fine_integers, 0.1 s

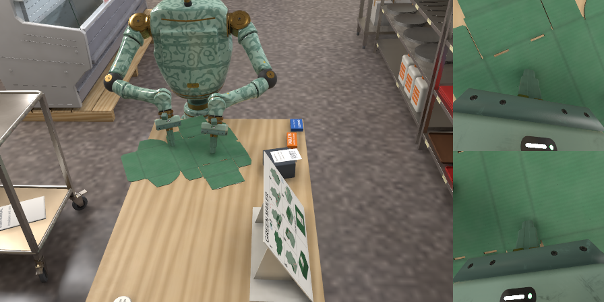R 503 -65 18, 43 17 -89, 37 -93 0, 0. L 561 125 18, 49 -10 -87, -22 -97 -1, 0. Base. Camera 2179 316 1176, -81 -7 -58, -5 100 -4
50311,-6528,1815,-29127,-5583,-7103,0,56058,12509,1833,29744,-3441,7912,0,0,0,0

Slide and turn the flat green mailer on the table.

50001,-8516,1479,-29409,-5119,-6911,0,53162,11071,1109,29707,-4067,7205,0,0,-5,-1
